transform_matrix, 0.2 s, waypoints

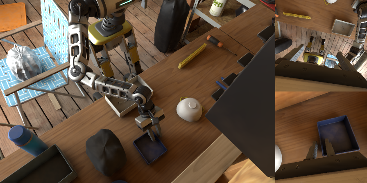R 673 -260 924, 60 -4 -80, -6 -100 0, 26. L 340 -30 1297, 0 0 -100, 0 -100 0, 110. Camera 806 -531 1733, -37 37 -85, 63 78 6
right matrix: 0.795 -0.065 0.603 0.673 -0.052 -0.998 -0.039 -0.260 0.604 0.000 -0.797 0.924; gripper: 0.026
left matrix: 1.000 0.001 0.000 0.340 0.001 -1.000 -0.001 -0.030 0.000 0.001 -1.000 1.297; gripper: 0.110

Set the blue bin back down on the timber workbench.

right matrix: 0.799 -0.065 0.597 0.657 -0.054 -0.998 -0.036 -0.259 0.598 -0.003 -0.801 0.947
